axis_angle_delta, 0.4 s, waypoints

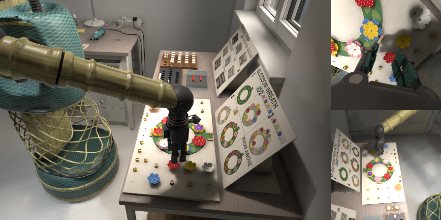R 775 -392 73, 0 1 -100, 42 -91 -1, 46. Camera 856 -939 694, -17 77 -61, 98 22 0

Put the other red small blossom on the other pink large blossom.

position: -0.6 -2.2 -0.8; rotation: -0.04 0.03 -1.00 8.2
